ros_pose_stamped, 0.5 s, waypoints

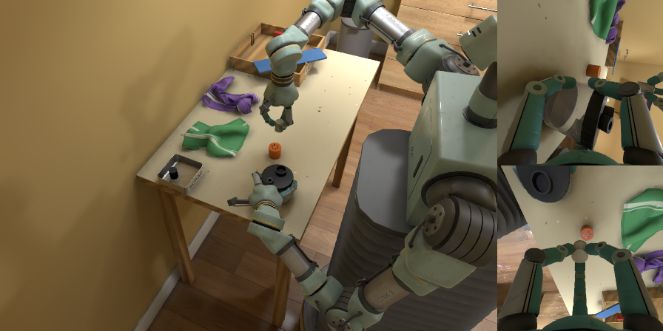R 449 -191 174, 0 0 -100, 68 -73 0, 21, tips 0 -19 146, 16 9 146, -16 9 146. L 457 -57 44, 24 -87 -42, 57 -23 79, 69, tips 0 23 145, 17 -5 143, -77 -40 141. Base. Camera 283 662 961, 20 -63 -75, -96 -28 -1
right_pose: {position: {x: 0.4492, y: -0.1910, z: 0.1740}, orientation: {x: 0.930, y: 0.367, z: 0.001, w: 0.002}}
right_gripper: {position: 0.0207}
right_thumb: {thumb_x: 0.0000, thumb_y: -0.0188, thumb_z: 0.1457}
right_index: {index_x: 0.0158, index_y: 0.0086, index_z: 0.1457}
right_middle: {middle_x: -0.0159, middle_y: 0.0089, middle_z: 0.1457}
left_pose: {position: {x: 0.4567, y: -0.0566, z: 0.0438}, orientation: {x: 0.781, y: 0.320, z: -0.066, w: 0.533}}
left_gripper: {position: 0.0688}
left_thumb: {thumb_x: 0.0000, thumb_y: 0.0225, thumb_z: 0.1449}
left_index: {index_x: 0.0173, index_y: -0.0054, index_z: 0.1430}
left_middle: {middle_x: -0.0767, middle_y: -0.0403, middle_z: 0.1415}
base: {forward: 0.0000, left: 0.0000, turn_left: 0.000}

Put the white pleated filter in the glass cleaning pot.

right_pose: {position: {x: 0.4154, y: -0.0808, z: 0.1536}, orientation: {x: 0.930, y: 0.367, z: 0.000, w: -0.001}}
right_gripper: {position: 0.0062}
right_thumb: {thumb_x: 0.0000, thumb_y: -0.0110, thumb_z: 0.1425}
right_index: {index_x: 0.0031, index_y: 0.0016, index_z: 0.1392}
right_middle: {middle_x: -0.0031, middle_y: 0.0026, middle_z: 0.1392}
left_pose: {position: {x: 0.4563, y: -0.0563, z: 0.0401}, orientation: {x: 0.779, y: 0.322, z: -0.069, w: 0.533}}
left_gripper: {position: 0.0538}
left_thumb: {thumb_x: -0.0020, thumb_y: 0.0047, thumb_z: 0.1359}
left_index: {index_x: 0.0014, index_y: -0.0154, index_z: 0.1391}
left_middle: {middle_x: -0.0379, middle_y: -0.0157, middle_z: 0.1486}
base: {forward: 0.0001, left: 0.0000, turn_left: 0.000}
